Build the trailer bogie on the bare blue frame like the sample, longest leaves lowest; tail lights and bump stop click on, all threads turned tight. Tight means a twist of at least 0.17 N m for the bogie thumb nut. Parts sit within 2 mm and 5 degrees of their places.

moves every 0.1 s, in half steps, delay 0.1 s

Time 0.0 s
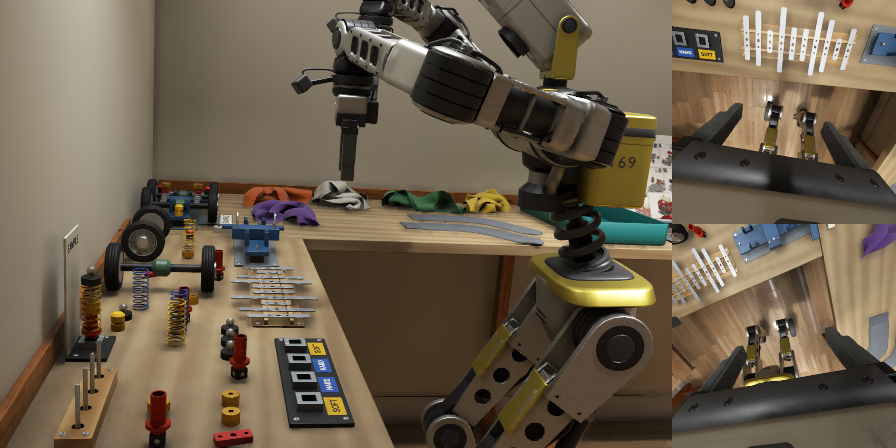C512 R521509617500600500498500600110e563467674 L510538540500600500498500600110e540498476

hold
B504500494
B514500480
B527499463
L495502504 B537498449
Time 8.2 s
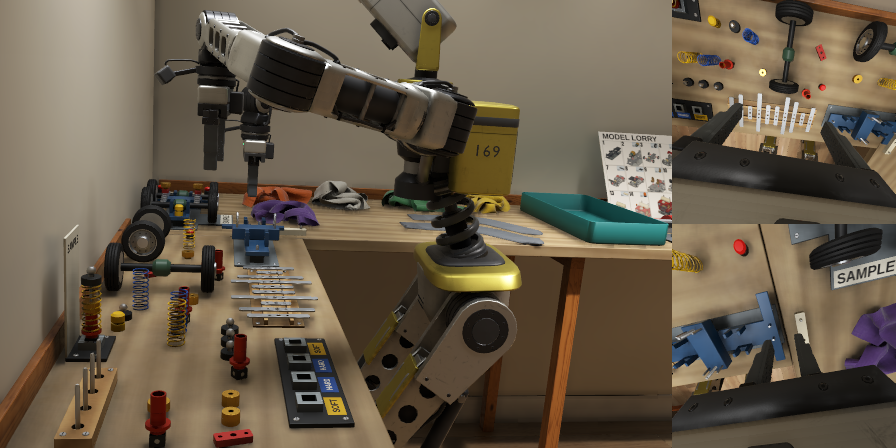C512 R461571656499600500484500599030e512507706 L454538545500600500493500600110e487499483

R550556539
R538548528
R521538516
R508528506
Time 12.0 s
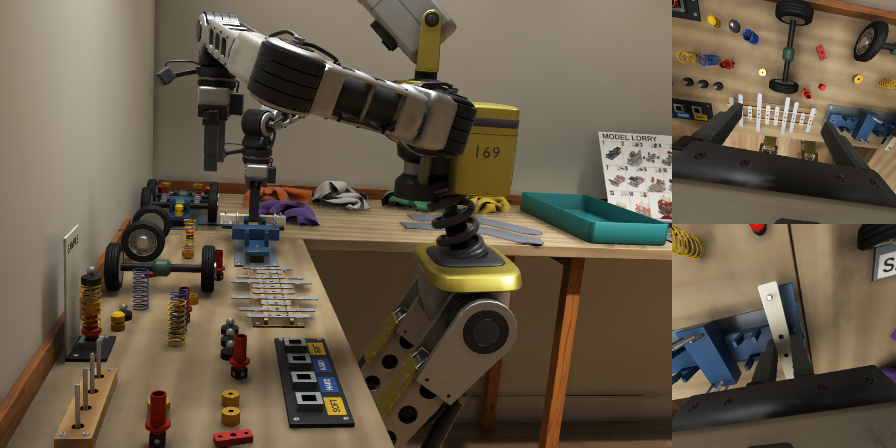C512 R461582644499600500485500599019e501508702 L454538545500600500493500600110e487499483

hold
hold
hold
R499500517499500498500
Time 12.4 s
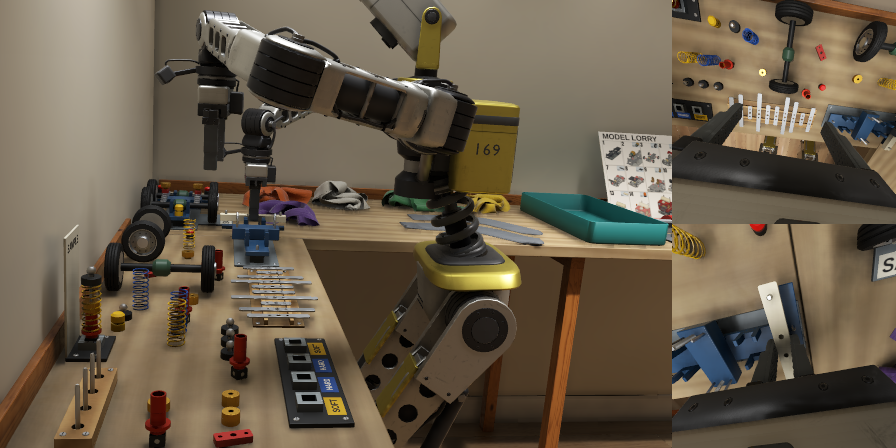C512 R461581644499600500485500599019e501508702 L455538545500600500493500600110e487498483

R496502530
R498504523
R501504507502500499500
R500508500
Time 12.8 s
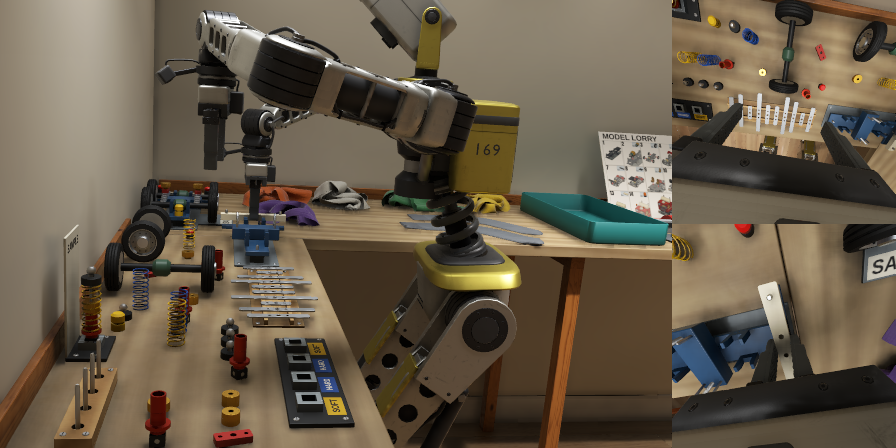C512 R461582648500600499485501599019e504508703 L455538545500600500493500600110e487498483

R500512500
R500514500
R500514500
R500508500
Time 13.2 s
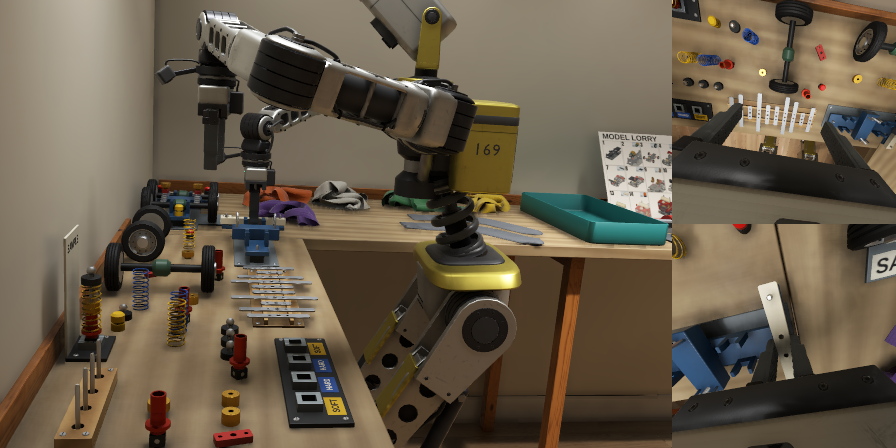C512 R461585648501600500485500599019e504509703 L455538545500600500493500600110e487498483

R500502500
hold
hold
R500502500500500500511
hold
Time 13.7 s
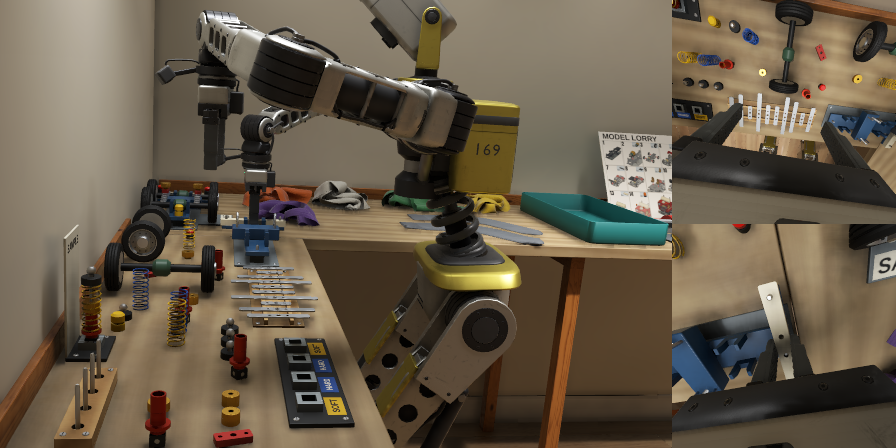C512 R461585648500600500485500599021e504509703 L455538545500600500493500600110e487498483

R500500500
hold
R500488500
R500466500
R489452491500506500500
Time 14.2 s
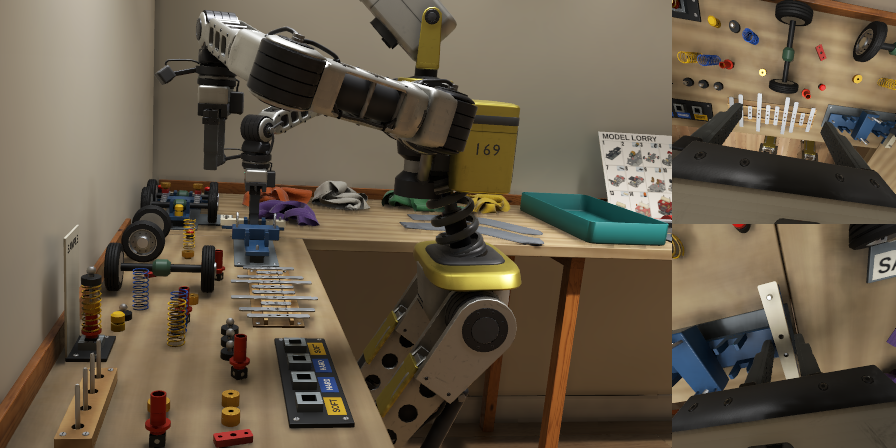C512 R461583648500600500485500599030e504509703 L454538545500600500493500600110e487498483

R469450474500520500500
R444458453500540500500
R424474433499562498500e418474438
R415484425500578497518e412474422
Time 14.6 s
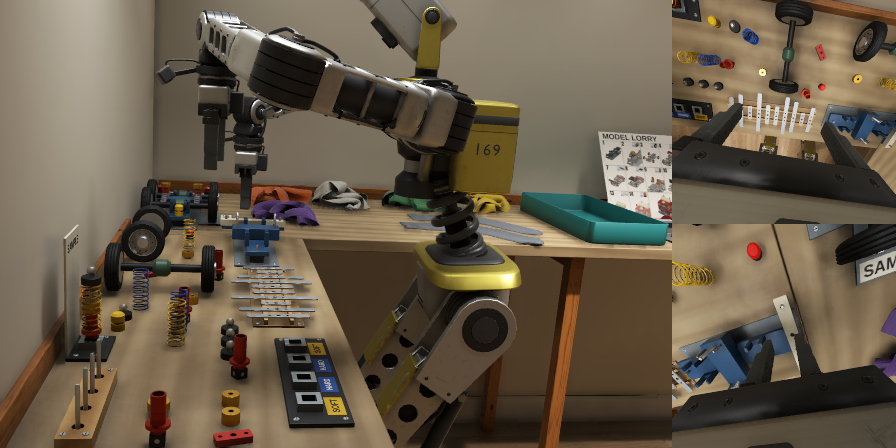C512 R454574643500600500501500600030e498506699 L455538545500600500493500600110e487498483

R412486425500586500500
R415486425501590502500
R416486427501592502500
R415488425500590500500
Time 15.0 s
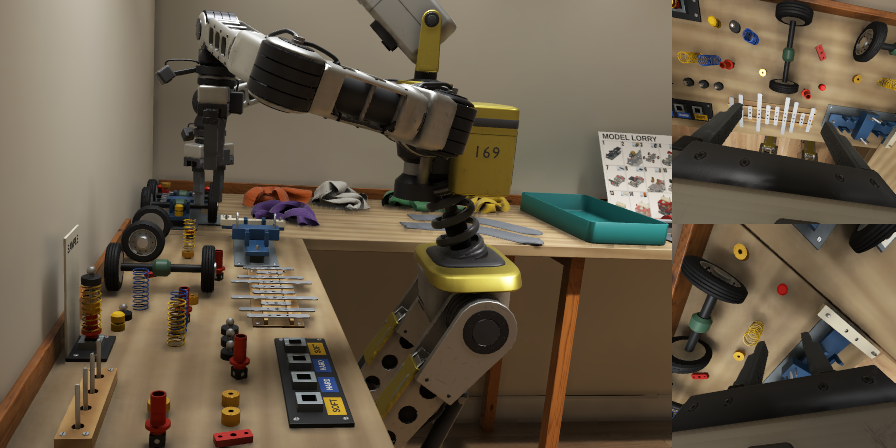C512 R436571627501600500559499581048e480501681 L454538545500600500493500600110e487499483

R413488427498584501500
R421492433500572503500
R432498442501554502500
R453510461500534500500
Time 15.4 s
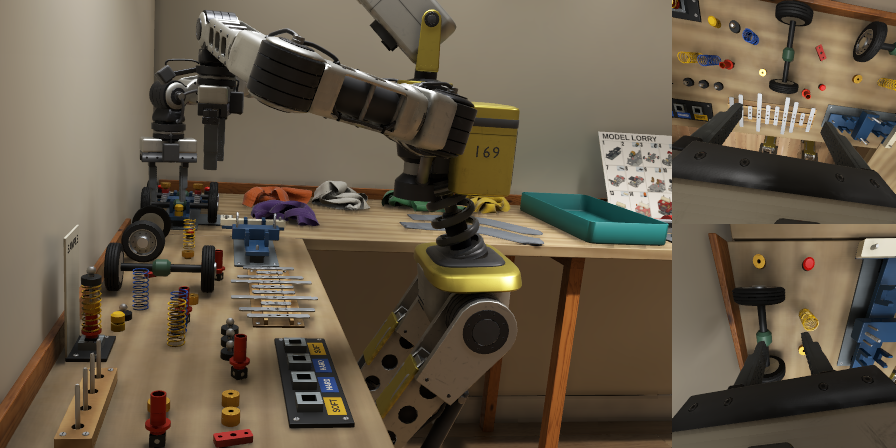C512 R418568611501600500595499531048e469502660 L454538545500600500493500600110e487499483

R476522484498516501500
R492524499
R498514501
R500506500
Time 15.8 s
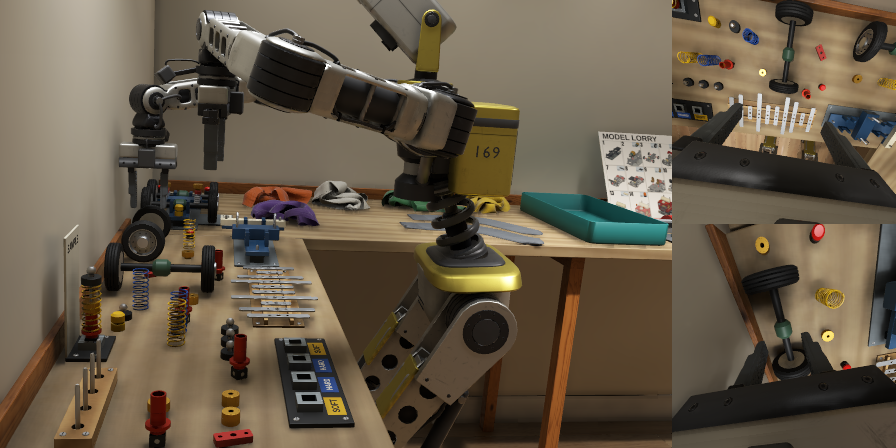C512 R411571606501600499599499515048e466505651 L455538545500600500493500600110e487499483

hold
hold
hold
hold
R500528500501500502496
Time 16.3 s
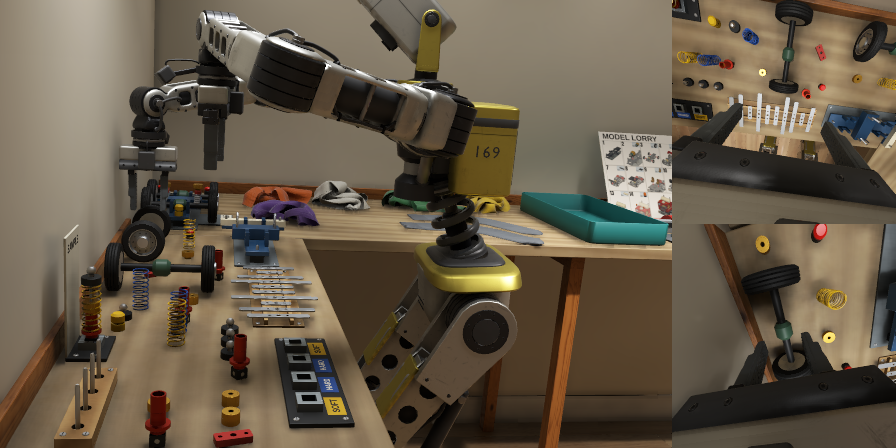C512 R411572606500600500599500515048e466506651 L455538545500600500493500600110e487499483

R500554500
R500560500
R498548501e496520493
R500534500e499510493
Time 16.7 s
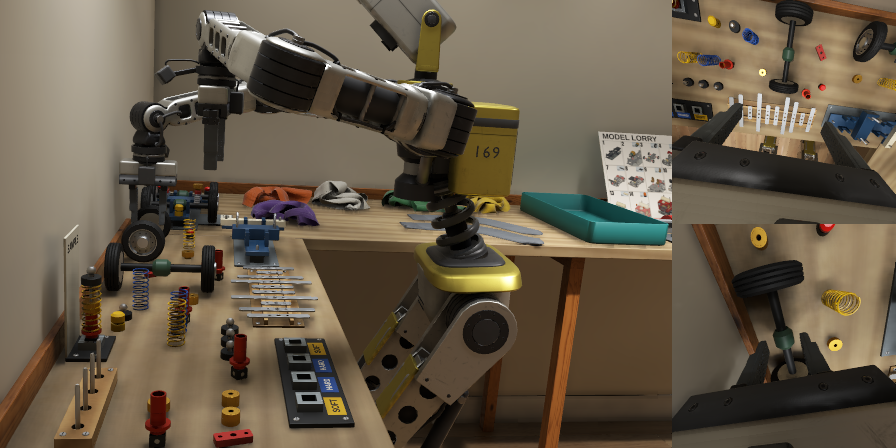C512 R411581606500600500599500515044e466510650 L454538545500600500493500600110e487499483

R500522500
R500512500
R500502500
hold
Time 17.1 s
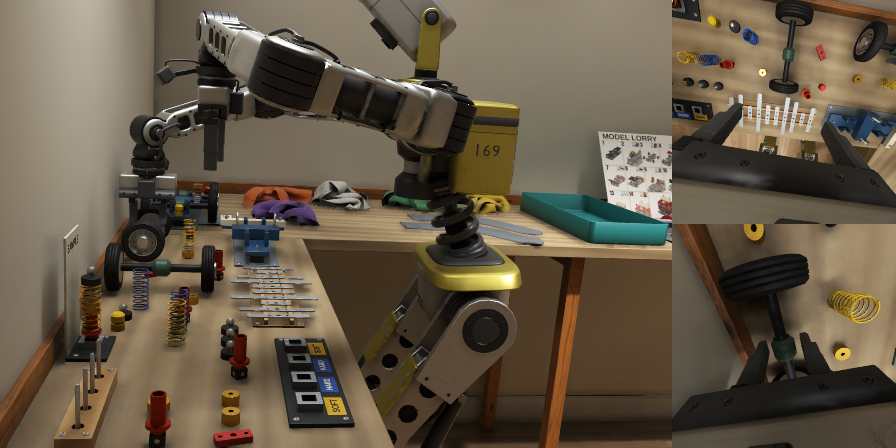C512 R411587606500600500599500515044e465512649 L455538545500600500493500600110e487498483

hold
R500500500500500500460
R500500500500500500460
R500500500500500500471
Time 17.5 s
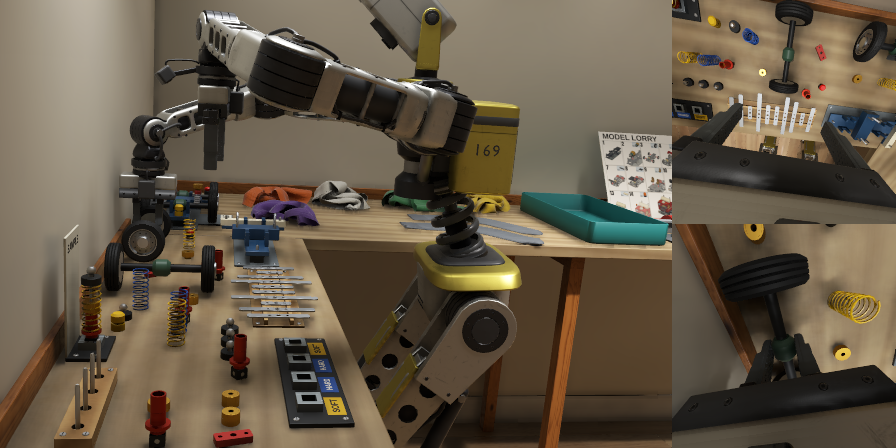C512 R411587606500600500599500515029e465512649 L455538545500600500493500600110e487498483

hold
R500496500
R500476500
R500450500
R500422500
R505406503500496500500
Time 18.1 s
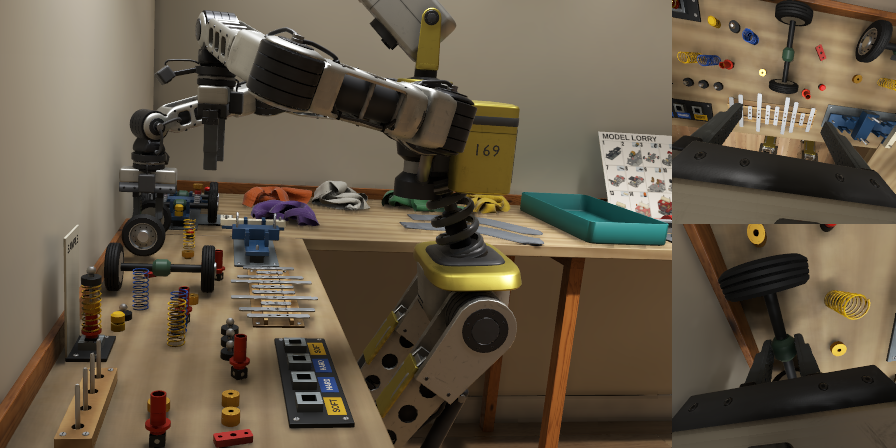C512 R411582606500600500599500515029e465510650 L454538545500600500493500600110e487498483

R533414517500478500500
R561436532500458500500
R575462541502444499500
R578480541502436499500
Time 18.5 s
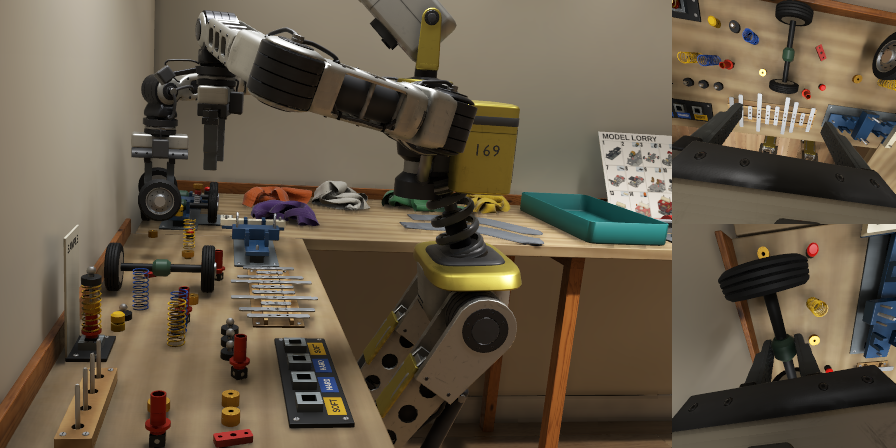C512 R418565609499600500595501531029e469500660 L454538545500600500493500600110e487498483

R575490538502432499500
R571492537499430498500
R568492536499430498500e538496560
R568494536502430499500e538496554
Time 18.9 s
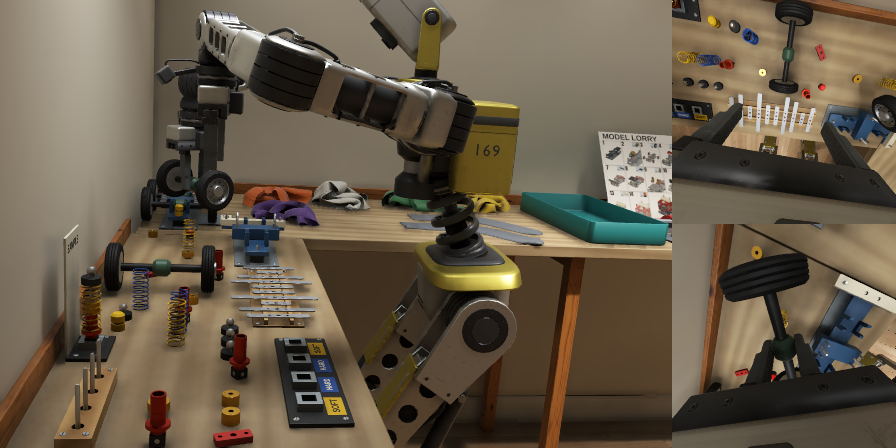C512 R434561618499600500568500573029e477498675 L454538545500600500493500600110e487498483

R570500535502430499500e539502551
R571508537502432499500e543508553
R575520541502434499500e547516555
R578534541500436497500e549520550
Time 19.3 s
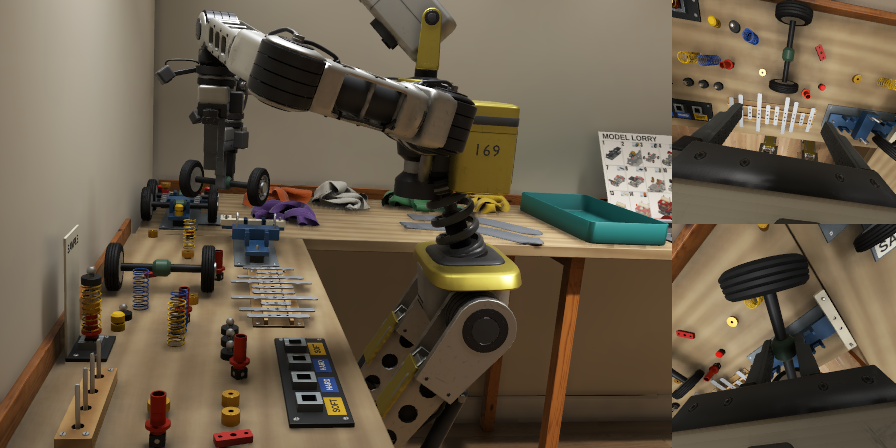C512 R449561626499600500522500598029e486498687 L454538545500600500493500600110e487499483

R563550533500452497500e538524538
R542560522500472500500
R520552511500488500500
R507536505
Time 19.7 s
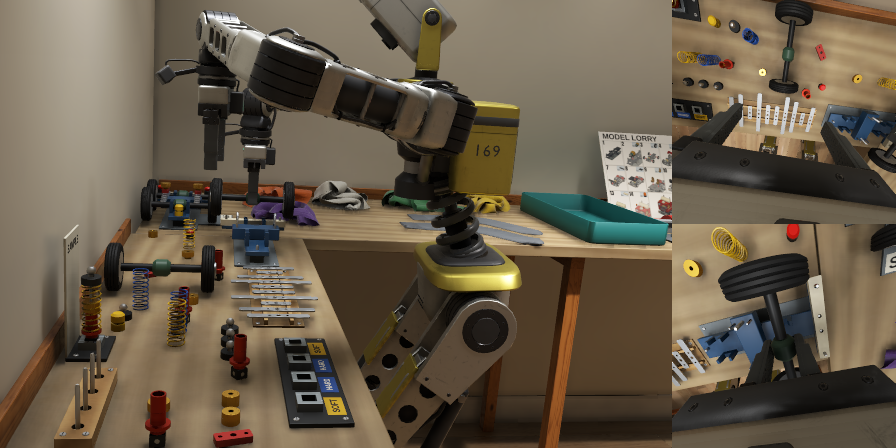C512 R463573633500600500485500599029e494505697 L454538545500600500493500600110e487499483

R501518502
R500506500500500500500
hold
hold
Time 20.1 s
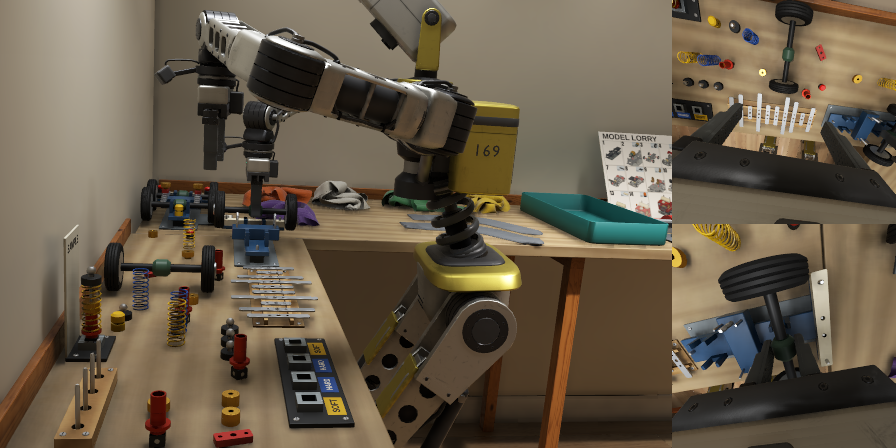C512 R463577633500600500484500599029e494506697 L454538545500600500493500600110e487499483

hold
R499510498
R499520496
R500526497
